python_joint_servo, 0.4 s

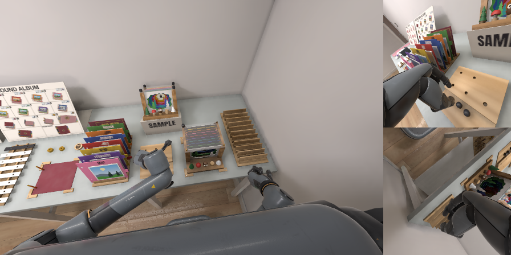R joints -51 26 -18 120 -35 -29 -50, 300 -360 107, 56 -72 -40, 41 66 -63, 15, tips 16 31 123, 25 63 124, 6 62 124, -13 40 66. L joints 8 31 -59 104 -13 -94 125, 436 150 81, 13 -9 -99, -49 -87 2, 11, tips 17 -27 123, 25 -65 125, 6 -44 75, -13 -40 66. Torso joints 832. Base. Head -8 55. Camera 121 -10 776, 57 -8 -82, -14 -99 0
right.servo_j([-0.897, 0.452, -0.308, 2.099, -0.615, -0.509, -0.876])
right.gripper.move(0.015)
right.move_thumb(0.016, 0.031, 0.123)
right.move_index(0.025, 0.063, 0.124)
right.move_middle(0.006, 0.062, 0.124)
right.move_ring(-0.013, 0.040, 0.066)
left.servo_j([0.132, 0.535, -1.033, 1.815, -0.224, -1.644, 2.190])
left.gripper.move(0.011)
left.move_thumb(0.017, -0.027, 0.123)
left.move_index(0.025, -0.065, 0.125)
left.move_middle(0.006, -0.044, 0.075)
left.move_ring(-0.013, -0.040, 0.066)
torso.move(0.832)
base.move(0.000, 0.000, 0.000)
head.move(-0.138, 0.960)

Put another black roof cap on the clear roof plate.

right.servo_j([-0.897, 0.450, -0.308, 2.097, -0.617, -0.508, -0.876])
right.move_thumb(0.017, 0.031, 0.123)
left.servo_j([0.074, 0.470, -0.986, 1.722, -0.240, -1.669, 2.351])
left.move_index(0.025, -0.066, 0.125)
